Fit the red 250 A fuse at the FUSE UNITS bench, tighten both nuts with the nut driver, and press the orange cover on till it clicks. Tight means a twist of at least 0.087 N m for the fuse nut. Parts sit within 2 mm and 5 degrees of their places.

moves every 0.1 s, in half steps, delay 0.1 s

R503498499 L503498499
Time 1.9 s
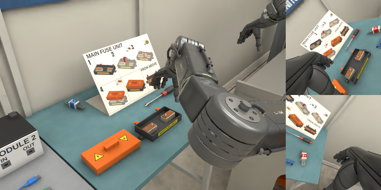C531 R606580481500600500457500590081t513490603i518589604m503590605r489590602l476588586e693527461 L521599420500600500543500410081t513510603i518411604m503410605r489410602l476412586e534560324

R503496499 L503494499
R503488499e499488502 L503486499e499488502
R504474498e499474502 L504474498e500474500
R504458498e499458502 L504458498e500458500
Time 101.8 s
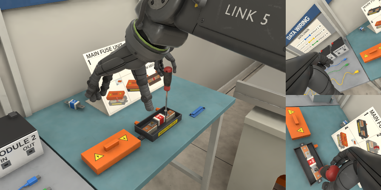C531 R525601464538592497408538505041t513512604i518566605m504567605r489567602l477568592e593525496 L492556340500600500589500454081t513510603i518411604m503410605r489410602l476412586e559518270

R505500496498364503500
R506498494498364503500
R508500495501364503500e495532501
R509498496501364503500e486532496
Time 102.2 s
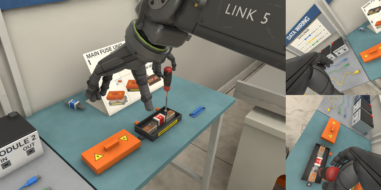C531 R525601464530593522427537443041t513512604i518566605m504567605r489567602l477568592e593531497 L492556340500600500589500454081t513510603i518411604m503410605r489410602l476412586e560518270

R509500496499364502500e482524491
R511500497499364502500e475518487
R510500499499364502500e473512483
R511500502499362502500e471490478
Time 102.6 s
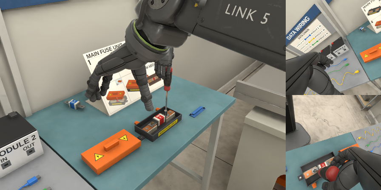C531 R525602464503593537492537407041t513512604i518566605m504567605r489567602l477568592e590534496 L492556340500600500589500454081t513510603i518411604m503410605r489410602l476412586e560518270

R510498503499362502500e468468471
R509498505499364502500e467452466
R508498507502364501500e468452464
R506498506502378501500e475460468
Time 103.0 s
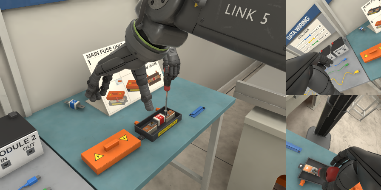C531 R525602464474593526563537431041t513512604i518566605m504567605r489567602l477568592e585527491 L492556340500600500589500454081t513510603i518411604m503410605r489410602l476412586e560518270

R506498506502404501500e481468474
R504498505500434500500t500506500i500495500m500495500r500495500l499495500e487480483
R504498505500462500500
R503498502500480500500i500495500m500495500r500495500l500495500
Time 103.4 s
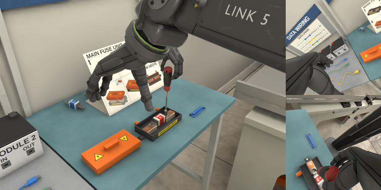C531 R525601464465593512587537467034t513516604i518563605m504563605r489564602l477565592e583523488 L492556340500600500589500454081t513510603i518411604m503410605r489410602l476412586e559518270

Rt500504500i500495500m500495500r500495500l500495500
R503500499500510500500i500497500m500495500r500495500l500495500
R503500499500534500500m500500499r500494500l500495500
R501498498500566500500t501511498i500495499m500500499e502498501
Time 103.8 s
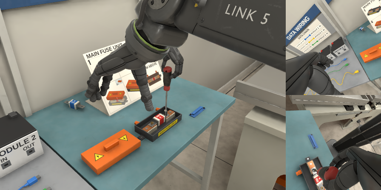C531 R525602464466593513586537464030t513517605i518560606m504559605r489558602l477559592e583523488 L492556340500600500589500454081t513510603i518411604m503410605r489410602l476412586e559518270

R500498496500600500500t502517496i500492498m500498499
R499498495500622500500t502517495i500491497m500496499e509492505
R498500496500632500500t502516496i499488497m500493499r500498500l500498500e515502514
R497500498498634499500t502515496e521508520
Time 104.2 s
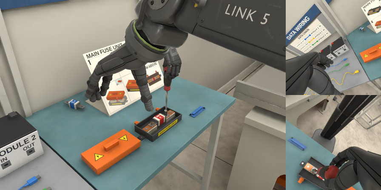C531 R525601464482593532545537419027t513521604i518561605m503560605r489555602l477557592e584522489 L492556340500600500589500454081t513510603i518411604m503410605r489410602l476412586e559518270

R497500498498636499500
R496500500500636500500e525502520
R496500502500636500500e524502519
R495500504500636500500e523498516
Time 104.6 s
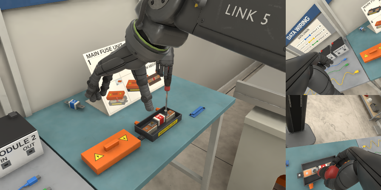C531 R525601464512593535472537411027t513521604i517560605m503560605r489554602l477556592e588523492 L492556340500600500589500454081t513510603i518411604m503410605r489410602l476412586e559518270

R497500505500636500500e521494512
R499498506500636500500e519496511
R499500506501636498500e515498509
R500500507501636498500e509504508
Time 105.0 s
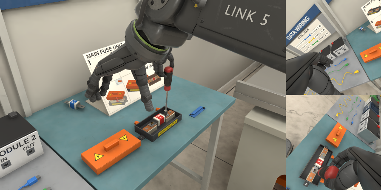C531 R525601464534593515416537460027t513521604i517560605m503560605r489554602l477556592e592522494 L492556340500600500589500454081t513510603i518411604m503410605r489410602l476412586e559518270

R500500507501638498500e502504504
R502500508501638498500
R504500509501638498500
R506500509501636498500e487498490
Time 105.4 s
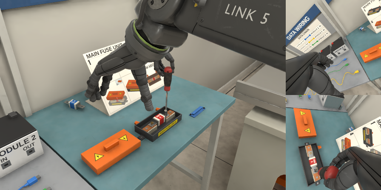C531 R524601464534593484414538535027t513521604i517560605m503560605r489554602l477556592e592522495 L492556341500600500589500454081t513510603i518411604m503410605r489410602l476412586e559518270

R509500508501636498500
R510500506499636497500
R511500505500636496500e468484471
R511500502500636496500e467486470
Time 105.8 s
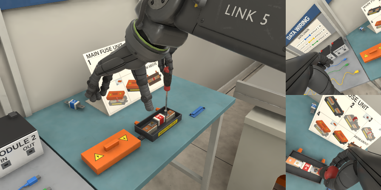C531 R524601465512592463468538587027t513520604i517560605m503560605r489554602l477556592e589521492 L492556341500600500589500454081t513510603i518411604m503410605r489410602l476412586e559518270

R512500500500636496500e468488471
R510500499499624497500e472490473
R510500499499602497500e475482471
R508500498498570499500e483486478
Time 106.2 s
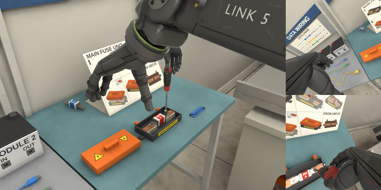C531 R525602465485592465536538585027t513520604i517560605m503560605r489554602l477556592e584518487 L492556340500600500589500454081t513510603i518411604m503410605r489410602l476412586e559518270

R505500499498538499500
hold
Rt500511498i500492499m500495499
hold
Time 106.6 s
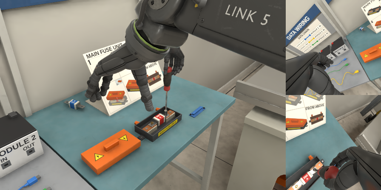C531 R525602465480593468550538578027t513520604i517560605m503560605r489554602l477556592e583517486 L492556340500600500589500454081t513510603i518411604m503410605r489410602l476412586e559518270

hold
R504500500499498502500t501506498i500496499m500498499
R506500501499492502500t500501500i500500499m500501500
R503498502500476500500t501500500i500501500r500501500l500501500
